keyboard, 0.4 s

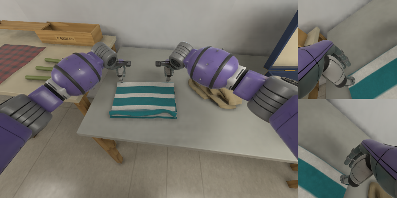R 99 446 494, 0 100 -1, -1 1 100, 29, tips 16 27 124, 21 70 125, 4 71 125, -13 70 121. L -142 447 494, 0 100 -1, -1 -1 -100, 30, tips 15 -25 125, 21 -69 126, 4 -71 125, -13 -70 121. Base. Head 0 52. Camera 511, 0 79 61, 100 0 0

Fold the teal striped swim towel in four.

R> f2 w4 e1 thumb -1 -10 2 index 0 3 1 L> f1 w5 x1 thumb 0 3 0 middle 1 3 1
